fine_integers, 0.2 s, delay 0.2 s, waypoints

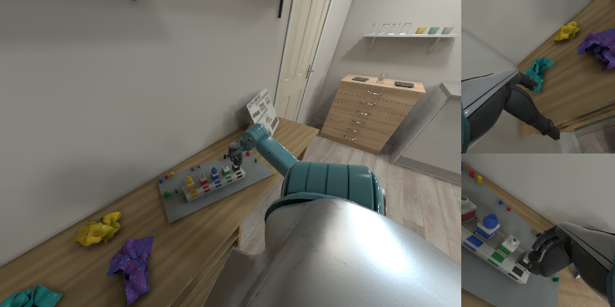R 369 -572 887, -1 0 -100, 85 -52 -1, 30, tips 15 25 124, 24 69 125, 6 70 125. L 373 179 914, -6 0 -100, -100 0 6, 96, tips 15 12 123, 21 -106 124, 4 -106 125. Base. Head -60 38. Camera 113 -75 1370, 39 -68 -61, -87 -50 0
36937,-57218,88666,-27372,-15334,186,2974,1459,2495,12410,2377,6949,12507,630,6988,12501,37346,17902,91407,21892,-21907,-669,9600,1514,1198,12310,2122,-10567,12424,412,-10621,12530,0,0,0,-10483,6619

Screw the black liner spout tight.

37019,-57456,88703,-17985,-25781,62,3036,1480,2498,12414,2377,6962,12505,630,7002,12498,37404,17896,91444,21918,-21927,-703,9600,1513,1198,12310,2122,-10567,12424,412,-10620,12529,-20,-53,-2,-10447,6629
